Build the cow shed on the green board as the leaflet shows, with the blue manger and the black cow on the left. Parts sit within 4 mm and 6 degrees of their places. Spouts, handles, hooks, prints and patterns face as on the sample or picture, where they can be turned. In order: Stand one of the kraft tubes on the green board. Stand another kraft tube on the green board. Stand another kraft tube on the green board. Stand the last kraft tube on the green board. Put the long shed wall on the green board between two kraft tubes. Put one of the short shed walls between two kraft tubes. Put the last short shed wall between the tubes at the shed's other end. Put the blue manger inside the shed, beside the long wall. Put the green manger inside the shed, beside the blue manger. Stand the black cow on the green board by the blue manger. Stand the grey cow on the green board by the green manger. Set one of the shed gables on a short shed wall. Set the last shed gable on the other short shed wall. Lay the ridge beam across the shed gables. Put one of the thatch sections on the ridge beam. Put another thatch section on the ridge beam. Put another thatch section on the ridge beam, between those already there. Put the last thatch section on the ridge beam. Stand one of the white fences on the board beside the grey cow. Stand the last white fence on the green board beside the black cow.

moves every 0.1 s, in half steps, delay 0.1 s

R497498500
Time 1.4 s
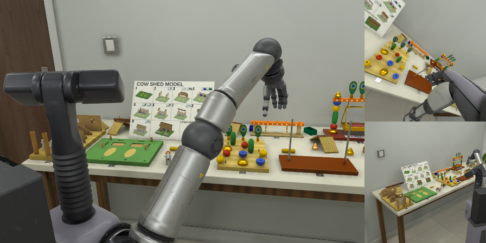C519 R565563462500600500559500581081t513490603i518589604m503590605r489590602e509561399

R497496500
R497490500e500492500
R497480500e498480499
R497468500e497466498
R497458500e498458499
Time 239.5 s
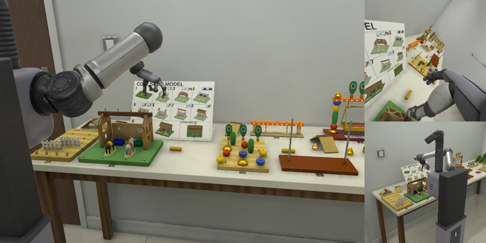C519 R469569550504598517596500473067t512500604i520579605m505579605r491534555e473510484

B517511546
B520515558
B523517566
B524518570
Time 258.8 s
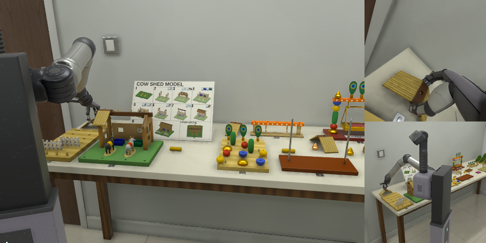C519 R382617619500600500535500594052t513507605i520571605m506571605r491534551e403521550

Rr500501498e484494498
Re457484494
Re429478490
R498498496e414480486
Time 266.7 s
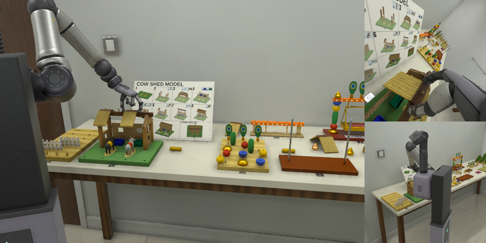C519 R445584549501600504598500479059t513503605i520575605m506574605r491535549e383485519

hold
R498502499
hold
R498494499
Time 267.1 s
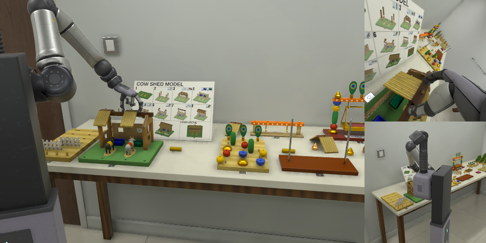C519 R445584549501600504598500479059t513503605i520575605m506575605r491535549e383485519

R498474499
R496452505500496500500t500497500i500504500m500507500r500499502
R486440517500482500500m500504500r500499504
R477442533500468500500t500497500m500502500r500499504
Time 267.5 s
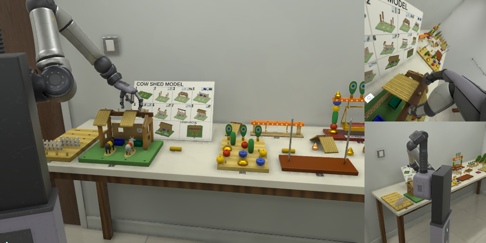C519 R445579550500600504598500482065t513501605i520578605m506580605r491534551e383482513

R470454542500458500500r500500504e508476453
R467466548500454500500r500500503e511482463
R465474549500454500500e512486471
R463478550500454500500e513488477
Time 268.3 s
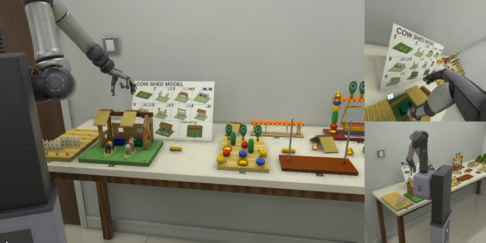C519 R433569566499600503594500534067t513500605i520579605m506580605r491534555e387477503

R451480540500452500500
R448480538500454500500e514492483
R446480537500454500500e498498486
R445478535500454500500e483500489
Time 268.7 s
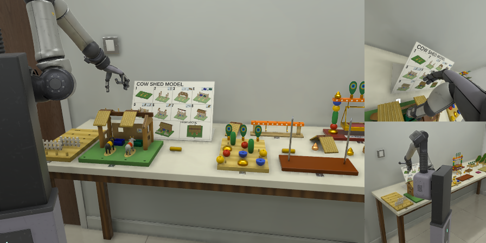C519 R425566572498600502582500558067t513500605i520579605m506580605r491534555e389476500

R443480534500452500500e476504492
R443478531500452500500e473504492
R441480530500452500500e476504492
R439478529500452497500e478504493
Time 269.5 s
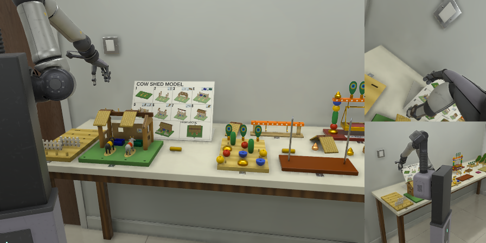C519 R405559582499600500540500592067t513500605i520579605m506580605r491534555e381477498

R432478518500452500500e485502496
R429480516500452500500e488502496
R431478514501452498500e491502498
R429480513501452498500e496502499
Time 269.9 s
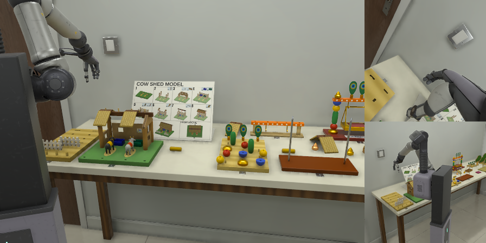C519 R394556585499600500513500599067t513500605i520579605m506580605r491534555e378478497

R430478511500450500500e502500501
R431480510500452500500e508498503
R434480510500454500500e516496505
R439484506500460500500
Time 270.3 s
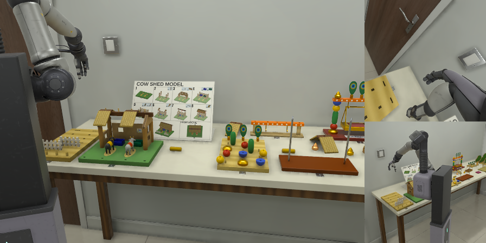C519 R382552587500600500485500599067t513500605i520579605m506580605r491534555e379478498

R451486505500468500500
R465488503500476500500
R479492501
hold
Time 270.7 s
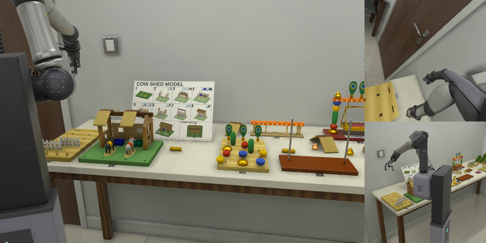C519 R376551588500600500470500595067t513500605i520579605m506580605r491534555e382477498

R496498499500498500500
hold
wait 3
R500502500
hold
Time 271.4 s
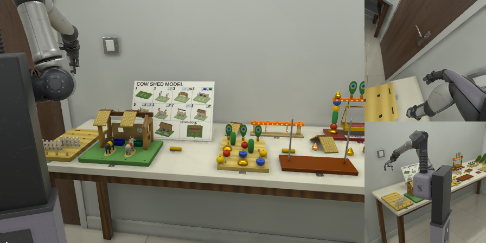C519 R375550588500600500469500595067t513500605i520579605m506580605r491534555e382477499

hold
hold
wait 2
Re483504499
Re471508498
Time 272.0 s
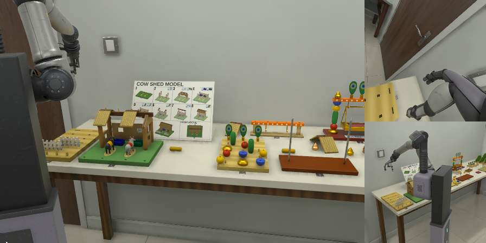C519 R376551588500600500469500595067t513500605i520579605m506580605r491534555e381477499

hold
Re480506500
hold
hold
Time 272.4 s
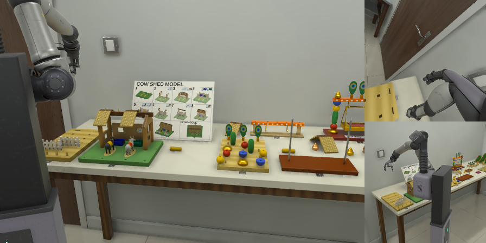C519 R375551588500600500469500595067t513500605i520579605m506580605r491534555e378478499

hold
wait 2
R492502497499498502500
R481510492495494503500
R470522484486488505500e520498513
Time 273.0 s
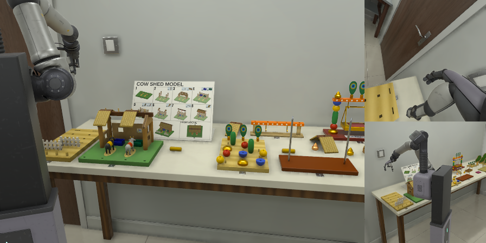C519 R374551588499600499468501595067t513500605i520579605m506580605r491534555e378478499

R457534474479480504500e531496522
R447544461472474503500e543496529
R438548449468468505500e553496536
R428546439465464506500e562498541
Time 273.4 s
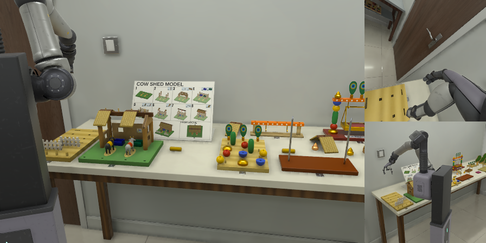C519 R366558582498599484456513589067t513500605i520579605m506580605r491534555e384478503

R425538431465458506500e573502547
R424526425465454506500e580508550
R433512427472452503500e586514552
R446502433479454501500e587520550
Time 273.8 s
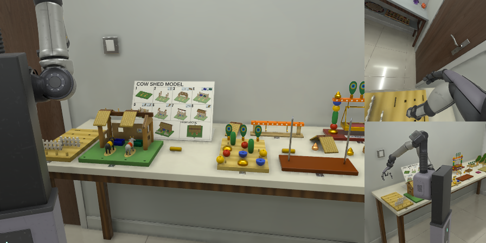C519 R354563569502594465435528571067t513500605i520579605m506580605r491534555e396479511

R463492443488456496500e589526549
R476480459498460496500e590532545
R487474475506466495500e591538546
R493484477505474494500e587552555
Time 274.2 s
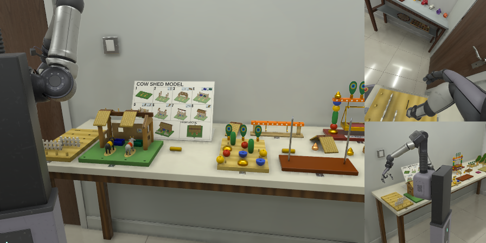C519 R349561561513592463421532552067t513500605i520579605m506580605r491534555e411483519

R500500477501482488500e582568564
R508508486503492487500e578582566
R517506508510504490500e576588559
R527496531518518494500e576590549
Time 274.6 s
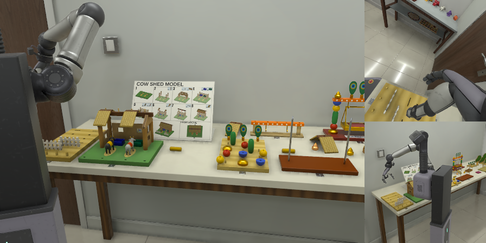C519 R351562559521592466419536547067t513500605i520579605m506580605r491534555e424496529

R536488551524530498500e573590537
R544478567530540503500e570586524
R552474576533548506500e566582513
R560468580535552507500e559572503
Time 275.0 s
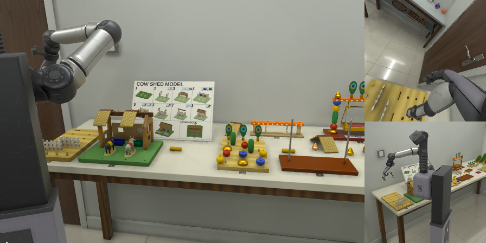C519 R357559569514596477430527567067t513500605i520579605m506580605r491534555e436510534

R565468576532554507500e554566496
R567466573531552509500e546560493
R565468563528550509500e539548490
R559472551524542508500e533538487
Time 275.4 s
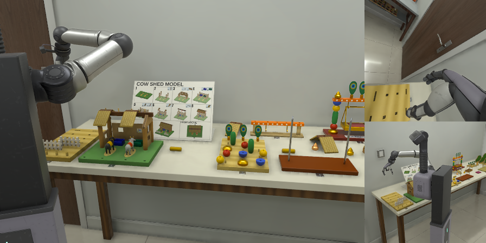C519 R368554582504600491453510588067t513500605i520579605m506580605r491534555e445520533

R549478538518534506500e524526488
R536484525512524504500e516518492
R519490515508514503500
hold
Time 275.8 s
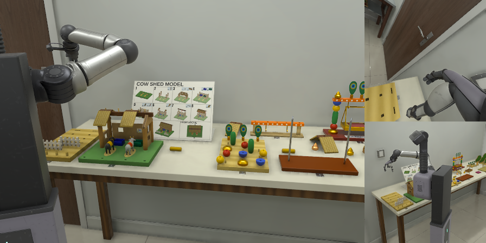C519 R375551588500600499468501595067t513500605i520579605m506580605r491534555e448524532

hold
hold
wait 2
B500498499
B500492496
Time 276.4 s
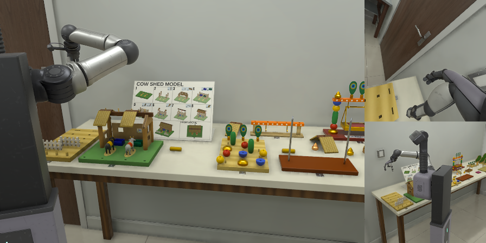C519 R376551588500600500469500595067t513500605i520579605m506580605r491534555e448524532

B499483492
B499474487
B499465482
B499457478
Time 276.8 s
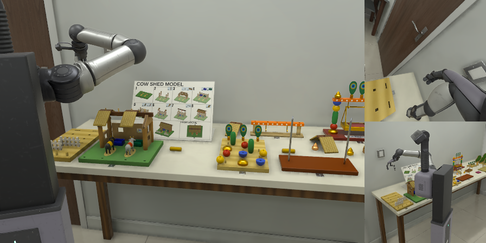C519 R390551590500600500473500596067t513500605i520579605m506580605r491534555e461524530

B498450475
B497445473
B497439470
B497435467
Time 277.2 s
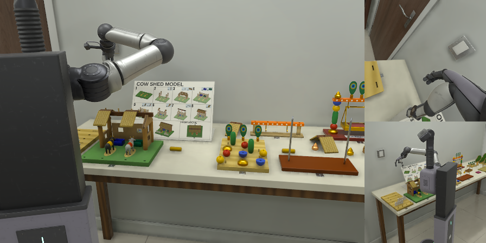C519 R424551592500600500480500598067t513500605i520579605m506580605r491534555e490524527

B496432465
B496430464
B496428464
B496429464
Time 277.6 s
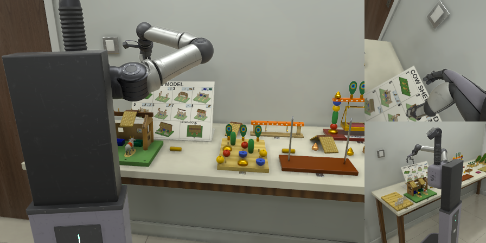C519 R468551590500600500491500600067t513500605i520579605m506580605r491534555e526524518

B496431465
B497433466
B497437468
B497442471
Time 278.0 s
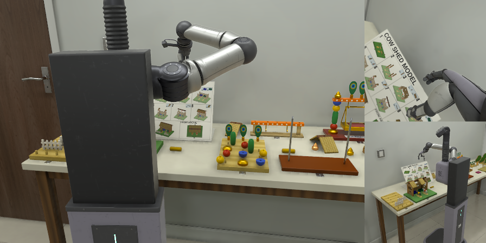C519 R509551584500600500501500600067t513500605i520579605m506580605r491534555e560524507

B497447474
B498454477
B499461480
B499470484
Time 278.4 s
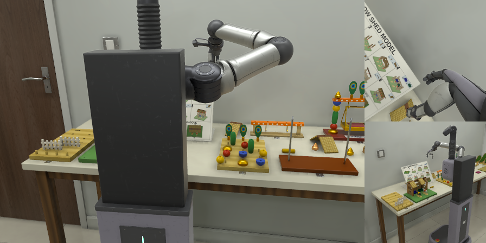C519 R538551577500600500508500600067t513500605i520579605m506580605r491534555e582524497

B499478489
B500487494
hold
hold
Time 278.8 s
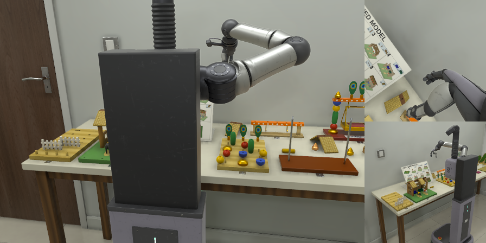C519 R547551574500600500510500599067t513500605i520579605m506580605r491534555e590524493

hold
hold
hold
R503512502500492500500
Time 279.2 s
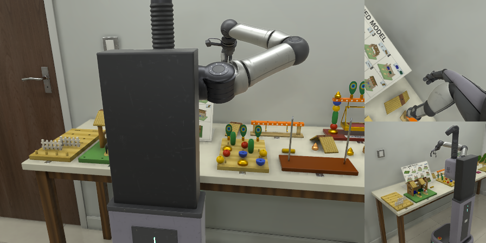C519 R546551574500600500510500599067t513500605i520579605m506580605r491534555e590524493

R504524508500482500500
R510544513500470500500
R516556518500462500500
R522566520500456500500
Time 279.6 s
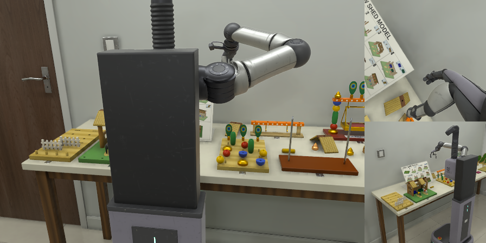C519 R548557576500600500496500600067t513500605i520579605m506580605r491534555e591527492

R521568522500454500500
R521570522501452498500
R521570522501452498500
R522570520501452498500
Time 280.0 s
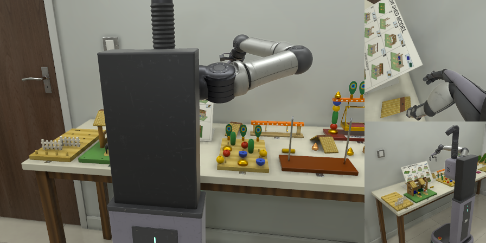C519 R552569580500600500469500595067t513500605i520579605m506580605r491534555e592532492

R521570522502452501500
R521570522502452501500e496532522
R521572522502450501500e492536529
R521572522501450498500e489534534
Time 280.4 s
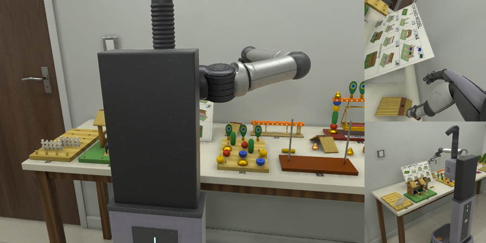C519 R556581584499600500444500583067t513500605i520579605m506580605r491534555e591537495

R521572522501450498500e485534539
R521572522501452498500e481534544
R521574522500452500500e474542546
R520576520500454500500e471540551
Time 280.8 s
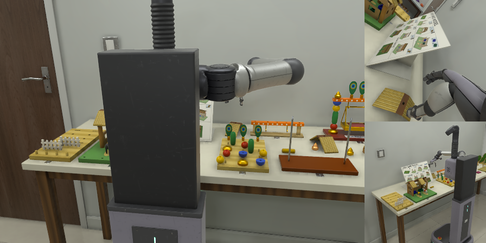C519 R560593588500600500423500564067t513500605i520579605m506580605r491534555e588543502

R518578516500458500500e469542547
R511572511501472498500
R505560506
R500538500
